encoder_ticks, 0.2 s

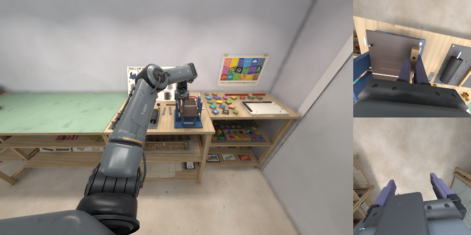R joints -18 139 35 110 -79 45 138, 420 -330 260, 0 0 -100, 0 -100 0, 94. L joints -22 122 -23 52 -69 52 146, 292 806 154, 0 1 -100, -99 11 0, 15. Torso joints 558. Base. Head 83 36. Camera 171 87 603, 10 80 -59, 99 -12 0
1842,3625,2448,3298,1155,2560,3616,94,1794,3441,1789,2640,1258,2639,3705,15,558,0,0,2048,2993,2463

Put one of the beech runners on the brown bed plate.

1842,3625,2447,3298,1155,2560,3615,94,1792,3439,1788,2639,1258,2644,3702,0,558,0,0,2048,2992,2463
